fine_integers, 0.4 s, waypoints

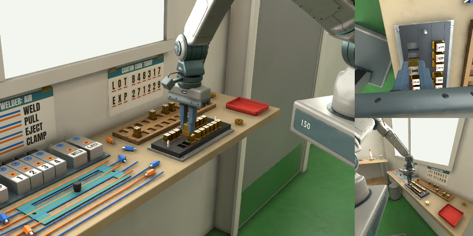R 398 -282 835, 0 0 -100, 48 -88 0, 15. Base. Camera 930 763 1329, -40 -84 -37, -91 42 3
39802,-28207,83470,30434,7768,29,1500,0,0,0

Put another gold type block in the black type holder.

39834,-28325,80945,30434,7845,131,1,-38,0,4
